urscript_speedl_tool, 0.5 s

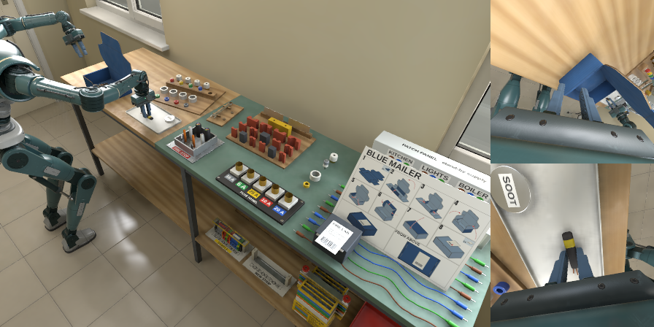R -490 969 1439, 0 100 0, -65 -1 -76, 18. L -923 840 1852, 39 85 -36, 89 -44 -8, 29. Base. Camera 1810, 1 67 74, 100 -1 0

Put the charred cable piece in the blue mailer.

speedl(in_tool([-0.006, 0.000, -0.072, 0.00, 0.00, -0.19]), a=5) # right
rq_move(223) # right
speedl(in_tool([0.000, 0.000, 0.000, 0.00, 0.00, 0.00]), a=5) # left
rq_move(188) # left
set_base([0.000, 0.000, 0.000])
